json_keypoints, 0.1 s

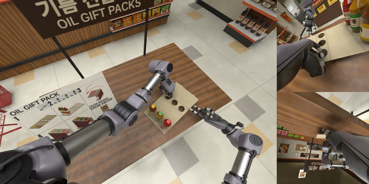R 626 -188 118, 56 66 50, -7 64 -76, 0, tips 57 103 74, 30 143 98, 5 41 64, -20 145 98, -27 36 54. L 611 52 21, 0 0 -100, 6 100 0, 0, tips 13 -36 108, 22 -59 109, 5 -44 64, -12 -41 57, -27 -38 52. Base. Head 30 62. Camera 216 32 712, 41 23 -88, 50 -87 0
{"right": {"points": [558.5, -267.3, 57.7, 626.7, -194.8, 125.5, 625.3, -182.0, 110.2], "thumb": [56.9, 103.5, 74.3], "index": [30.2, 142.6, 98.2], "middle": [5.0, 40.5, 63.7], "ring": [-20.1, 144.6, 97.9], "little": [-26.9, 36.4, 54.4]}, "left": {"points": [610.9, 52.4, 141.0, 611.6, 62.4, 21.0, 610.4, 42.2, 21.0], "thumb": [13.0, -36.5, 108.1], "index": [22.0, -59.3, 109.5], "middle": [5.0, -44.1, 63.8], "ring": [-11.6, -41.3, 56.9], "little": [-27.4, -38.5, 52.3]}, "base": [0.0, 0.0, 0.000], "head": [0.522, 1.081]}

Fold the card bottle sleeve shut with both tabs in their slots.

{"right": {"points": [561.1, -260.7, 57.7, 629.3, -188.2, 125.5, 627.9, -175.4, 110.2], "thumb": [57.1, 103.6, 74.2], "index": [29.9, 143.5, 96.6], "middle": [5.0, 40.2, 64.3], "ring": [-19.9, 144.6, 97.9], "little": [-27.0, 35.7, 54.9]}, "left": {"points": [611.5, 52.4, 143.9, 611.9, 62.6, 23.9, 610.7, 42.0, 23.9], "thumb": [20.0, -56.5, 95.2], "index": [21.0, -40.3, 95.5], "middle": [5.0, -45.1, 62.8], "ring": [-11.6, -42.1, 55.9], "little": [-27.3, -39.2, 51.1]}, "base": [0.0, 0.1, 0.000]}
